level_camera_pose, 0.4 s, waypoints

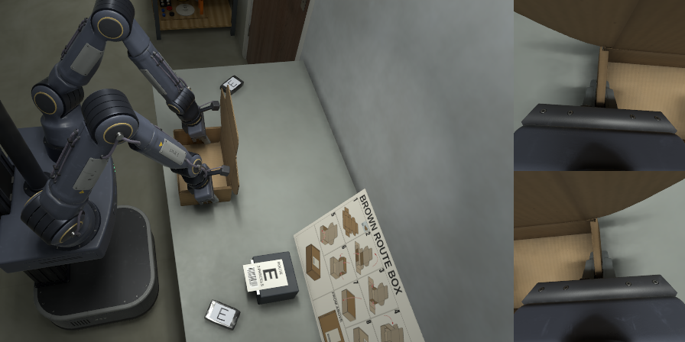R -3 1144 633, 37 93 7, 17 0 -99, 9. L -43 1154 869, 36 93 6, 17 0 -99, 10. Base. Camera 1177, 10 84 54, 99 -12 0
R499786408537593507517500401009 L489788467536593506517500401010 B500500500

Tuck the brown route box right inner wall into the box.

R499790408537593506517500401006 L489789467537593506517500401010
